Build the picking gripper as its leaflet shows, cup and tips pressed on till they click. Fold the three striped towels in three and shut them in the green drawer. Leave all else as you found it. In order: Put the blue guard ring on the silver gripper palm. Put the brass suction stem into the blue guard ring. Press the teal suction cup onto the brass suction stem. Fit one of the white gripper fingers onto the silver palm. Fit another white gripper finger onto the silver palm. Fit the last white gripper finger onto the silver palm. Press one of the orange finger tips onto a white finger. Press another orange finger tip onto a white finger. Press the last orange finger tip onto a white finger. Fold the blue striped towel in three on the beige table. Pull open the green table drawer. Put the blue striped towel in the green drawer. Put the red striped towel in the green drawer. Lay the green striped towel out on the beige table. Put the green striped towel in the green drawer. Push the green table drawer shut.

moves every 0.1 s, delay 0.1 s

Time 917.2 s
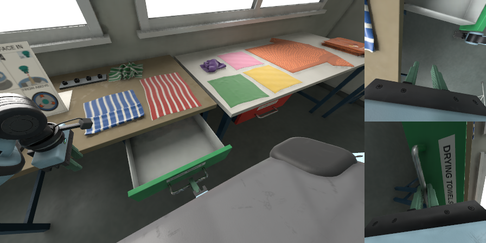C550 R509637288463548580480412543012e591608290 L415599292493600496543500410032e380569232 E475550

hold
hold
R500504495497499499500
R501504494e505502492
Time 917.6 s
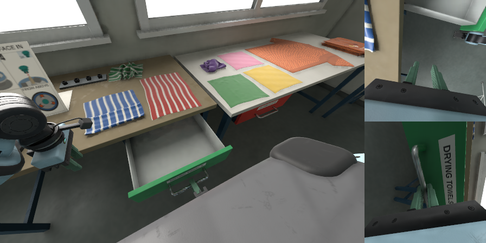C550 R509637287463548580480412543012e592609289 L415599292493600496543500410032e380569232 E475550

R502504492497499499500e507503488
R503504490497499499500e506503488
R503504489496499499500e506503488
R503504489496499498500e506503488
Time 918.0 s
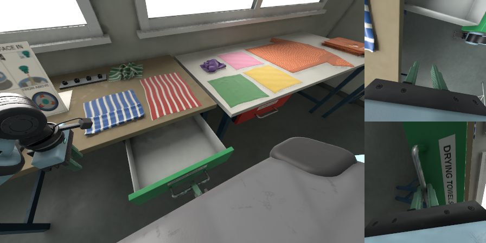C550 R510637285463549579479413545012e594610285 L415599292493600496543500410032e380569232 E475550

R503504490e505503488
R503504490497499499500e505503489
R503504490e504502492
R503504490496500499500e502501494
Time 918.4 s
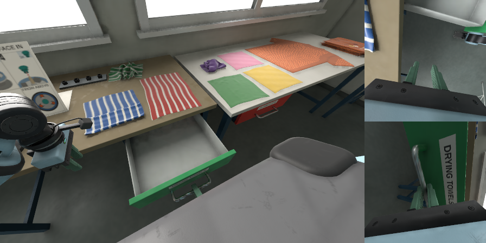C550 R511637282464551578479414546012e597611281 L415599291493600496543500410032e380569232 E475550

R502504491
R501504493497499499500
hold
R500504496
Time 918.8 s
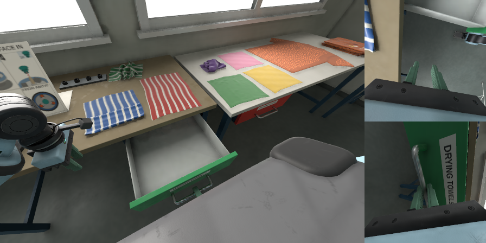C550 R512637280464553577478415548012e597611279 L415599292493600496543500410032e380569232 E475550

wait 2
R500504496498499499514
R500504497498499499512
hold
R499500500499500500500
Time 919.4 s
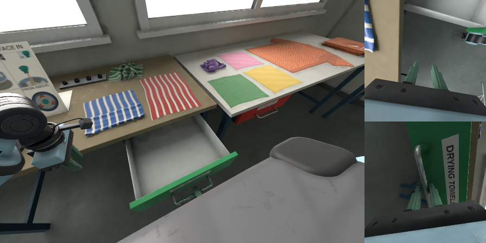C550 R512638279464554576477416548024e597611279 L415599292493600496543500410032e380569232 E475550

R500500499498500499496
R501500498496500498500
R503499497494500497515
R506497496494499497500
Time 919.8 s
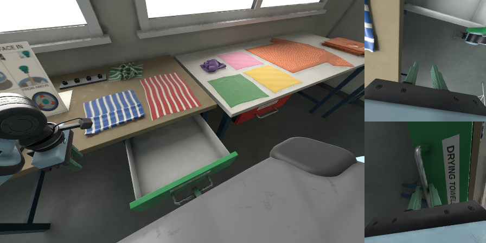C550 R512638279465557575476418551020e597612279 L415599292493600496543500410032e380569232 E475550

R508496496e509497495 L500500500
R509495497499500499500
R508495497
R507496498e509497494
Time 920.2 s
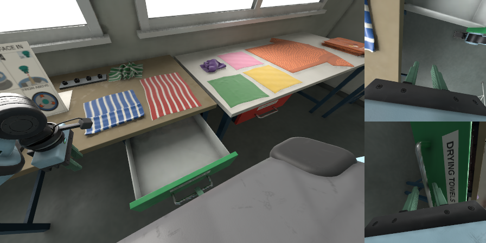C550 R516636277466562571473421556035e600610278 L415599292493600496543500410032e380569232 E475550

R505497499e508498493
R502499499
hold
hold
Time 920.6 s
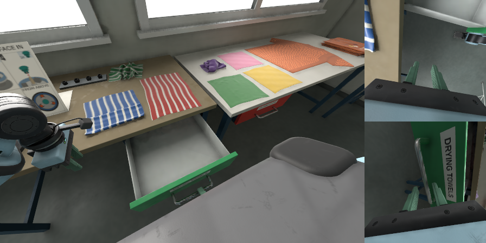C549 R518635277466562571473422556035e603610276 L415599292493600496543500410032e380569232 E475550

hold
hold
R500496500e506497490 L500496500500500501500e501497501
R499490500e511492478 L500489501e502491500
R500483500500500501500e512485474 L500482501501500500500e502483499
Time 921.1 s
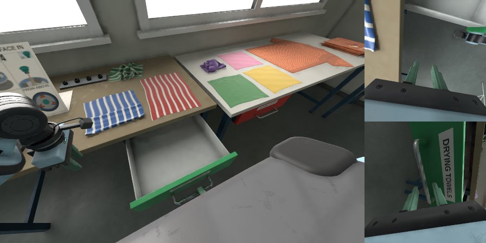C550 R518635277466562571473421556035e604611274 L414598292492600496543500410032e380570232 E475550

R500478501e511481475 L500476500e501479499
R500500500500500500500e500498500 L500500500e500499499
Re495509511 Le500510501
hold
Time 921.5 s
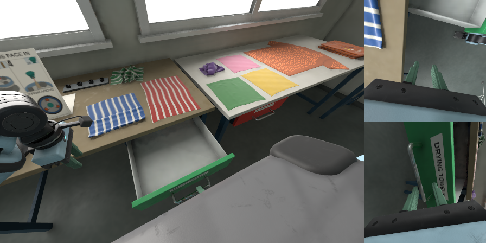C549 R517636278466562571473421556035e607609269 L414599293492600496543500410032e380568233 E475550

hold
hold
hold
R499500501
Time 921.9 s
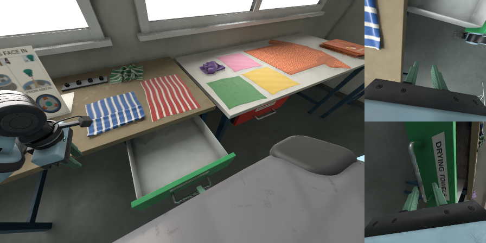C549 R517635278466562571473421556035e606610270 L414598293492600497543501410032e380569233 E475550

R498500502 B498499500
R497500503 B496498500
R496500503 B494498500
R494500505 B492497500
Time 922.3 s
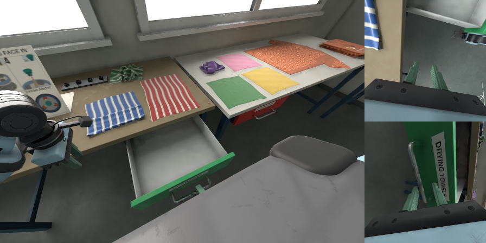C550 R516635279466562571474421556035e605611270 L414598293492600497543501410032e380569233 E475550

R492500507 B491496500
R492500508 B490496500
R491500509 B488495500
R490500509 B487495500
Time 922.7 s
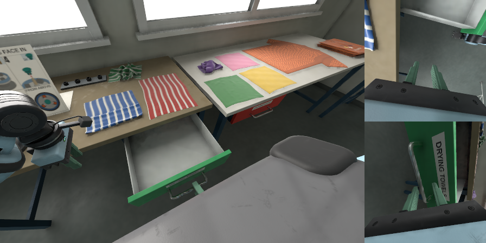C550 R512635282466562571473421556035e602612271 L414598293492600497543501410032e380569233 E475550

R490500509 B487494500
R489500510 B486494500
R488500511 B486494500
R489499510 B486494499
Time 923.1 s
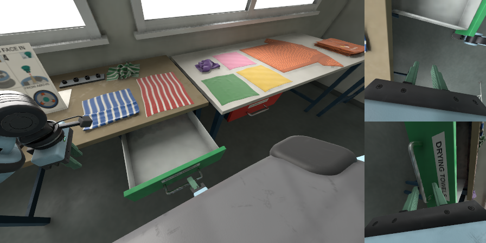C550 R507635286466562571473421556035e598613273 L414598293492600497543501410032e380569233 E475550

R489499510 B486494499
R489500510e489502508 B486495500
R490500510 B487495500
R491500509 B488495500
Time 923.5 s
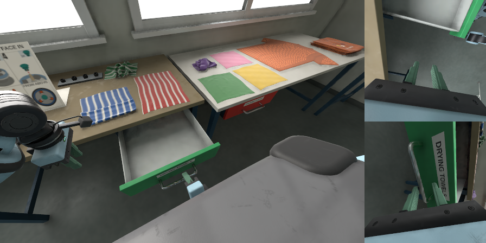C550 R502635291466561571473421555035e593615276 L414598293492600497543501410032e380569234 E475550

R491500508 B489495500
R492500507 B491496500
R494500505 B492497500
R495500504 B494498500
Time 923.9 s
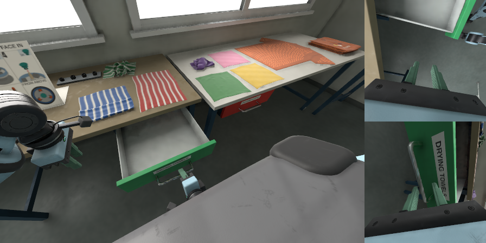C549 R499635294466562571473421555035e590615278 L414598293492600497543501410032e380569233 E475550

R497500503 B496498500
R498500503 B498499500
hold
hold
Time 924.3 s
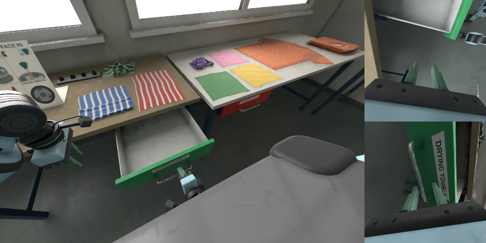C550 R498635295466561571473421555035e589616278 L414598293492600497543501410032e380569233 E475550

hold
hold
hold
R500497500e502499492 L500496500
R499490501e503496482 L500489500e501490500
